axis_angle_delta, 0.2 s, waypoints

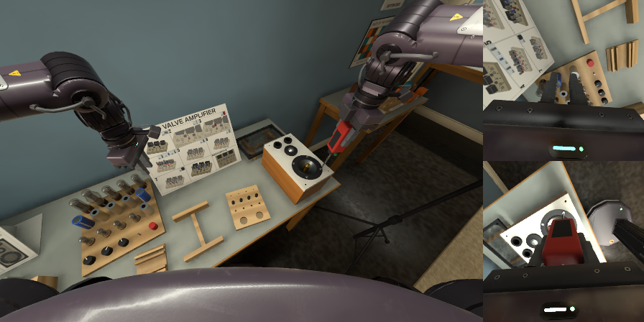R 506 -319 1149, -1 1 -100, -99 -10 1, 42. L 427 302 1091, 0 0 -100, -100 0 0, 18. Base. Head 0 52. Camera 131 0 1508, 61 0 -79, 0 -100 0

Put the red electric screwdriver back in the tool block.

right position: -0.1 0.2 1.7; rotation: -0.36 -0.09 -0.93 0.3; gripper: 3.2
left position: 0.0 0.0 0.0; rotation: 0.61 -0.49 0.62 0.4
base: 0.0 0.0 0.0
head: -0.2 -0.1
